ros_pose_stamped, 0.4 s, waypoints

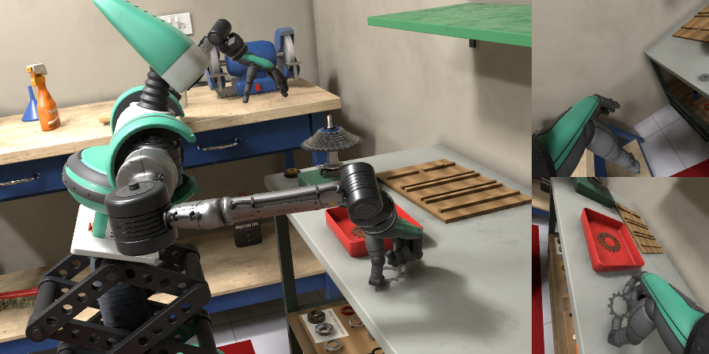R 451 -540 817, 0 0 -100, 73 68 0, 28, tips 16 17 107, 16 77 108, 6 44 74, -9 40 66, -22 39 59. L 453 298 985, 0 -1 -100, -100 0 0, 96, tips 15 12 123, 21 -106 124, 4 -106 125, -13 -107 122, -28 -104 102. Base. Camera 109 -1364 1315, 18 93 -32, 97 -22 -12
right_pose: {position: {x: 0.4510, y: -0.5397, z: 0.8171}, orientation: {x: 0.400, y: 0.916, z: -0.001, w: 0.001}}
right_gripper: {position: 0.0283}
right_thumb: {thumb_x: 0.0160, thumb_y: 0.0169, thumb_z: 0.1070}
right_index: {index_x: 0.0161, index_y: 0.0769, index_z: 0.1080}
right_middle: {middle_x: 0.0062, middle_y: 0.0437, middle_z: 0.0742}
right_ring: {ring_x: -0.0095, ring_y: 0.0398, ring_z: 0.0657}
right_little: {little_x: -0.0216, little_y: 0.0393, little_z: 0.0595}
left_pose: {position: {x: 0.4525, y: 0.2977, z: 0.9846}, orientation: {x: 0.708, y: -0.707, z: 0.003, w: 0.002}}
left_gripper: {position: 0.0960}
left_thumb: {thumb_x: 0.0151, thumb_y: 0.0120, thumb_z: 0.1231}
left_index: {index_x: 0.0211, index_y: -0.1057, index_z: 0.1242}
left_middle: {middle_x: 0.0040, middle_y: -0.1062, middle_z: 0.1253}
left_ring: {ring_x: -0.0125, ring_y: -0.1069, ring_z: 0.1216}
left_little: {little_x: -0.0281, little_y: -0.1044, little_z: 0.1022}
base: {forward: 0.0000, left: 0.0000, turn_left: 0.000}

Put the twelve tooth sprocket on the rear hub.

right_pose: {position: {x: 0.4509, y: -0.5398, z: 0.8166}, orientation: {x: 0.400, y: 0.916, z: 0.005, w: 0.002}}
right_gripper: {position: 0.0129}
right_thumb: {thumb_x: 0.0170, thumb_y: 0.0219, thumb_z: 0.1060}
right_index: {index_x: 0.0171, index_y: 0.0719, index_z: 0.1070}
right_middle: {middle_x: 0.0062, middle_y: 0.0437, middle_z: 0.0712}
right_ring: {ring_x: -0.0095, ring_y: 0.0397, ring_z: 0.0632}
right_little: {little_x: -0.0206, little_y: 0.0393, little_z: 0.0575}
left_pose: {position: {x: 0.4526, y: 0.2978, z: 0.9846}, orientation: {x: 0.707, y: -0.707, z: 0.000, w: 0.000}}
base: {forward: -0.0005, left: 0.0000, turn_left: 0.000}
